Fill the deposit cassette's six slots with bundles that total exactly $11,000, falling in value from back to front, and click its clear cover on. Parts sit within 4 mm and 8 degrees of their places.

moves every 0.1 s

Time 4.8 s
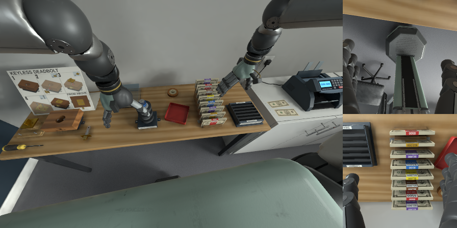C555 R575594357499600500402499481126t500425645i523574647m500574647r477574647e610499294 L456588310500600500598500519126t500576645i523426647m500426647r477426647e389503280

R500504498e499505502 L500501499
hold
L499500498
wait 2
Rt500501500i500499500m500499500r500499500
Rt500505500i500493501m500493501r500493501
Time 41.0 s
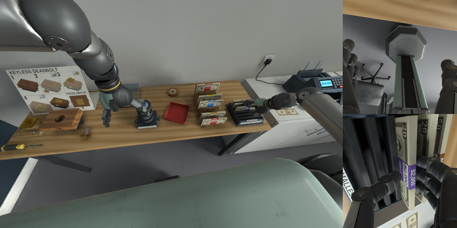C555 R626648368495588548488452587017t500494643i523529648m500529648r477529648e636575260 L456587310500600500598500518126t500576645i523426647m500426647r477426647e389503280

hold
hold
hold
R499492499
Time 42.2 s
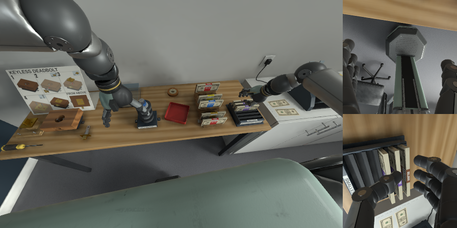C555 R609628371495590543488457589017t500494643i523529647m500530646r477529646e638561269 L456587310500600500598500519126t500576645i523426647m500426647r477426647e389503280

R469492503498500500500e487524523
R463491504497500500500
R460489506497500500500e482516534
R462489507497500500500e487497532
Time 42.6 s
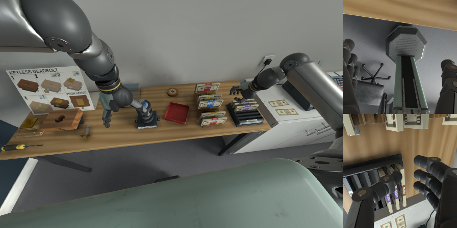C555 R593624373495592539488460591018t500494643i523529647m500530646r477529646e631570280 L456587310500600500598500518126t500576645i523426647m500426647r477426647e389503280

R466489505497500500500e491484528
R468489504498500500500e491480526
R467490504498500500500e489479527
R465490505498500500500e487478528
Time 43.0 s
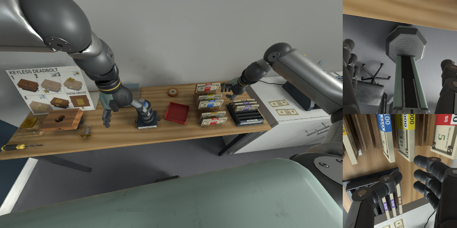C555 R580620375496593536488464593018t500494643i523529647m500530646r477529646e628561292 L456587310500600500598500518126t500576645i523426647m500426647r477426647e389503280

R464491505497500500500e484479529
R461493506e480484530
R458498506498500500500e477489530
R469507504e482495521
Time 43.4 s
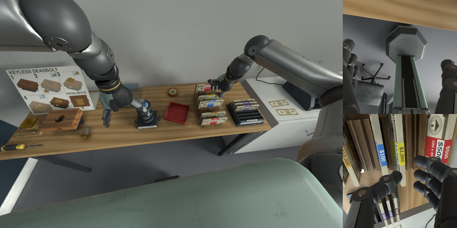C555 R563619378496595532488467594018t500494643i523529647m500530646r477529646e620554304 L456587310500600500598500518126t500576645i523426647m500426647r477426647e389503280

R484514501e491498510
R496512498e497500503
R500504498e499500501
hold
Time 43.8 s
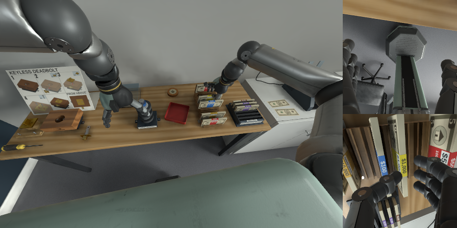C555 R561624378496595532488467594018t500494643i523530647m500530646r477529646e618554306 L456587309500600500598500518126t500576645i523426647m500426647r477426647e389503280

hold
hold
hold
hold
R500499500
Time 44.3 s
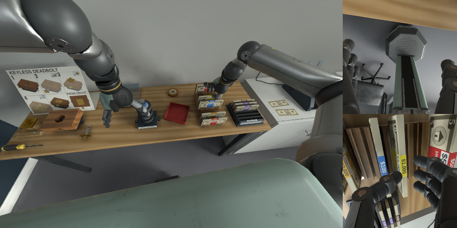C555 R561624378496595532488467594018t500494643i523530647m500530646r477529646e618554306 L456588310500600500598500518126t500576645i523426647m500426647r477426647e389503280

hold
R499499499
hold
hold
R497507499500499500500e497500503
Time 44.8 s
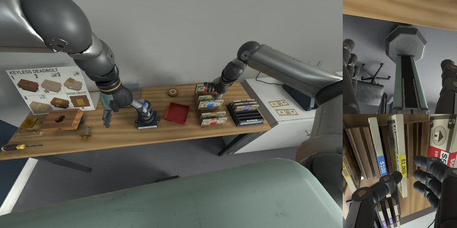C555 R561624378496595532488467594018t500494643i523530647m500530646r477529646e618554306 L456588310500600500598500518126t500576645i523426647m500426647r477426647e389503280

R495516499e496500504
R496518499e497501503
R498515499
R499508498
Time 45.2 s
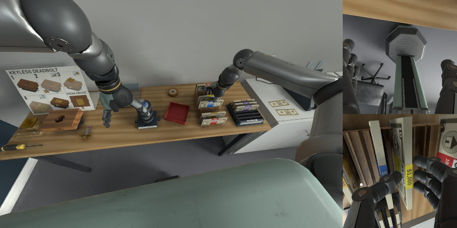C555 R560631378496595532488468594018t500494643i523530647m500530646r477529646e617554306 L456587310500600500598500518126t500576645i523426647m500426647r477426647e389503280

hold
Rt500499500
R499499499
Rt500507495i500493499m500494500r500494500
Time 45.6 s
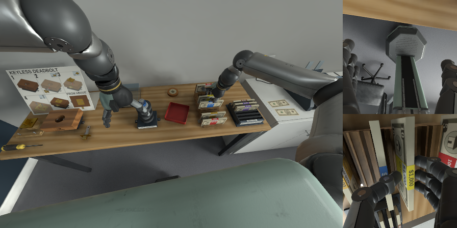C555 R560632378496595532488467594018t500494643i523529647m500530646r477529646e617555306 L456587310500600500598500518126t500576645i523426647m500426647r477426647e389503280

Rt500509494i500495501m500496501r500496501
Rm500496501r500496501
Ri500496501m500496501r500496501
Rt500504499i500495501m500495501r500496501
Rm500496501r500496501
Rt500503500i500494500m500496501r500496501
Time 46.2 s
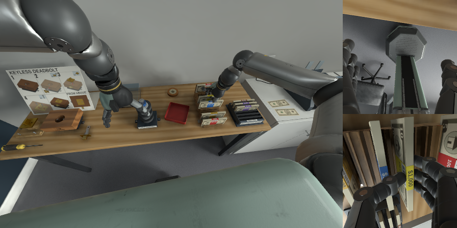C555 R560631378496595532488467594006t500501640i523524649m500525649r477525649e617555306 L456587310500600500598500518126t500576645i523426647m500426647r477426647e389503280

Rt500503500i500494499m500494500r500494500
Rt500502500i500494499
hold
hold
R500496499
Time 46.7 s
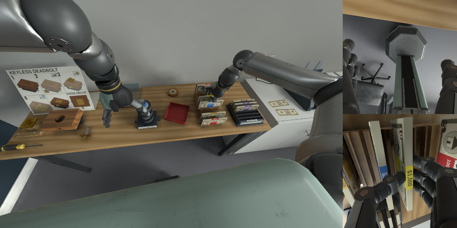C555 R560631378496595532488467594006t500500641i523523649m500523650r477523650e617554306 L456587310500600500598500518126t500576645i523426647m500426647r477426647e389503280

R500490499
R500478499e501486501
R504467497e502476500
R518463494e510472490 Le500501501
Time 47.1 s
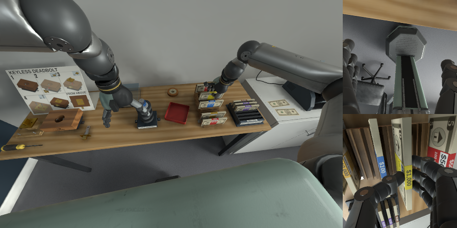C555 R562621377495595532487467594006t500499641i523523649m500523650r477523650e618549306 L456587309500600500598500518126t500576645i523426647m500426647r477426647e389503280

R534469489e519479478
R547482486e524490469
R552495485501500500500
R555500485
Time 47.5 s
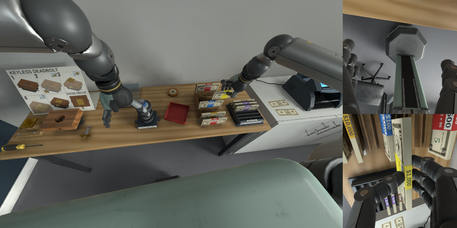C555 R582616372495594533488467593006t500499642i523523649m500523649r477523650e628544293 L456587310500600500598500518126t500576645i523426647m500426647r477426647e389503280

R553500485
R553500485
R553500485
R554500484
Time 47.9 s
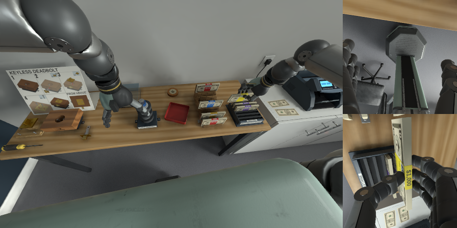C555 R606616367495594533488466593006t500499642i523523649m500523649r477523650e636545277 L456587310501600500598500518126t500576645i523426647m500426647r477426647e389503280

R553502484501501499500
R548511486
R539520488
R524524492
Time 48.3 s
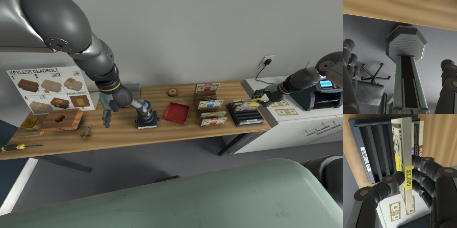C555 R625623362496594534488466593006t500499642i523523649m500523649r477523650e640547266 L456587310500600500598500518126t500576645i523426647m500426647r477426647e389503281

R510523496
R501516498
R499508499
R499502499
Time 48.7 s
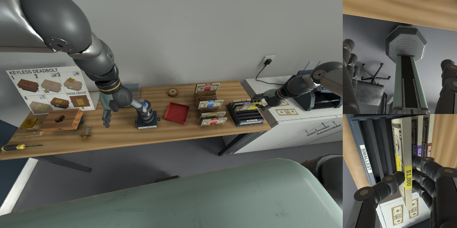C555 R627630362496594534488466593006t500499642i523523649m500523649r477523650e640547265 L456588310500600500598500519126t500576645i523426647m500426647r477426647e389503280

hold
hold
hold
R499504500502501497500
R499510501503501494500
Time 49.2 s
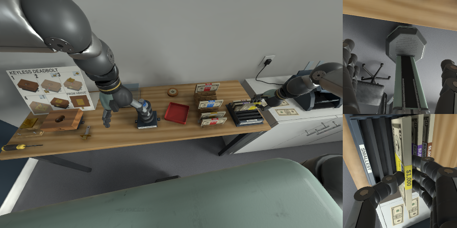C555 R627631362498594535488465593006t500499642i523523649m500523649r477523650e640547265 L456587310500600500598500518126t500576645i523426647m500426647r477426647e389503280

R500514500
R499515499
R500515498
R499512499
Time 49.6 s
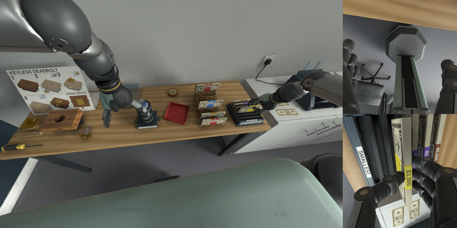C555 R627638362501593536487464592006t500499642i523523649m500523649r477523650e640548266 L456587310500600500598500518126t500576645i523426647m500426647r477426647e389503280

R499512499
R499513499
R499514499
R500514499
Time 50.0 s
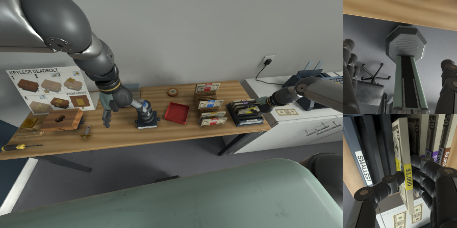C555 R627644363501593537487464592006t500499641i523523649m500523649r477523650e639549268 L456587310500600500598500518126t500576645i523426647m500426647r477426647e389503281

R500512499
R500511498
R500507497
hold
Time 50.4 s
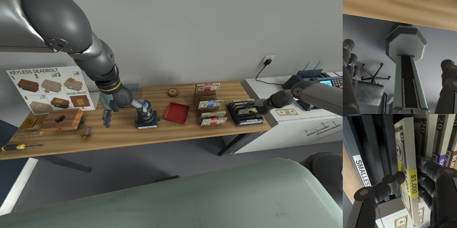C555 R627648363501593537487463592005t500500641i523523649m500523649r477523650e639549269 L456588310500600500598500518126t500576645i523426647m500426647r477426647e389503281

hold
R500493498
R500485498
R499474500
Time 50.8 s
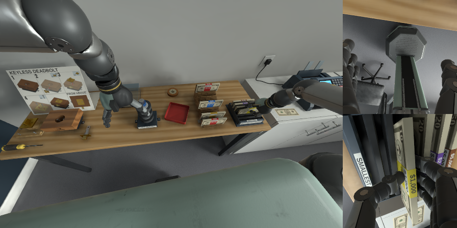C555 R627645363501593537487464592006t500499642i523523649m500523649r477523650e639549268 L456587310500600500598500518126t500576645i523426647m500426647r477426647e389503280

R498469499
R498472498
R499478499
R500488499
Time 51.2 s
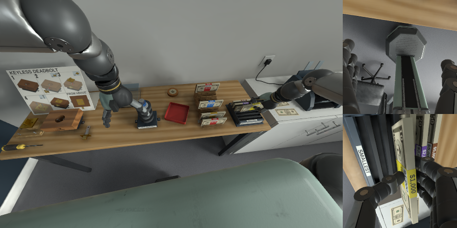C555 R627634363501593537487464592006t500499642i523522649m500523649r477523650e640547266 L456587310501600500598500518126t500576645i523426647m500426647r477426647e389503281

hold
hold
hold
hold
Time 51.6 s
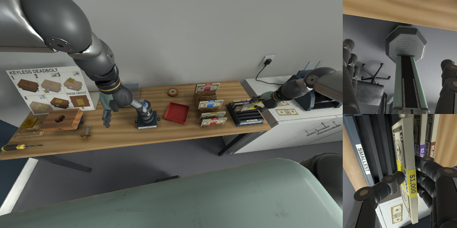C555 R627633363501593537487464592006t500499642i523522649m500523649r477523650e640547265 L456587310500600500598500518126t500576645i523426647m500426647r477426647e389503280

R498500499500500503500
R497501499499500507500
R498502499499499508500
R498502499499499508500
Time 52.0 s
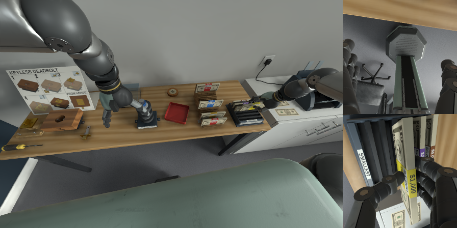C555 R626635363492593535490464593006t500499642i523522649m500523649r477523650e640547266 L456587310500600500598500518126t500576645i523426647m500426647r477426647e389503280

R498503498499499509500
R498503499499499508500
R499507499499500505500
R498511499
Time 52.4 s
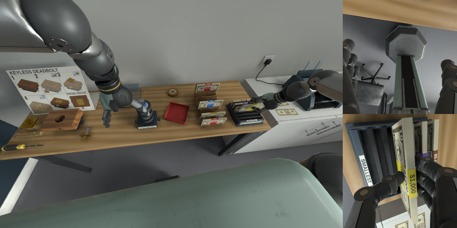C555 R625638363483593533493465593006t500499642i523522649m500523649r477523650e639548267 L456587310500600500598500518126t500576645i523426647m500426647r477426647e389503280

R499510498
R499505499
hold
hold
hold
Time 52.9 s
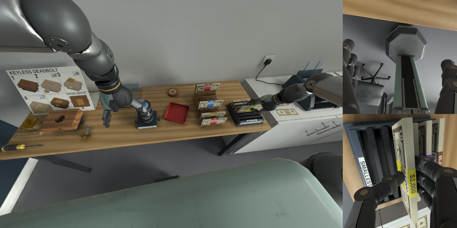C555 R625640363483593533493465593006t500499642i523522649m500523649r477523650e639548267 L456587310500600500598500518126t500576645i523426647m500426647r477426647e389503280

R500500498
R500502498
R500504498
R499505498501499500500
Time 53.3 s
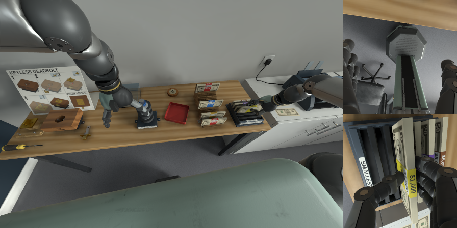C555 R625642363483593533492465593006t500499642i523522649m500523649r477523650e639548268 L456587310500600500598500518126t500576645i523426647m500426647r477426647e389503280

R499509499
R499512499
R499513499
R499513499
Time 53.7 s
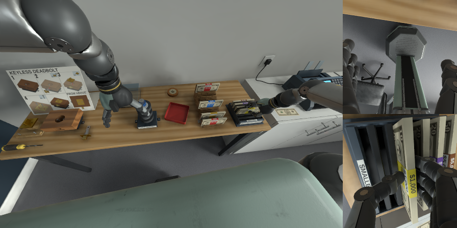C555 R625648363483592534492464593006t500499642i523522649m500523649r477523650e639549269 L456587310500600500598500518126t500576645i523426647m500426647r477426647e389503280

R499511499
R499508499
R500503499
hold
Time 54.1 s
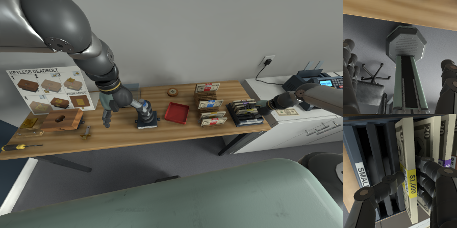C555 R625651363482592534492464593006t500499642i523522649m500523649r477523650e639550270 L456587310500600500598500518126t500576645i523426647m500426647r477426647e389503281

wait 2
Rt500490503i500507500m500507500r500507500
Rt500488503
R499500499t500488504
Rt500487504i500507500m500507500r500507500
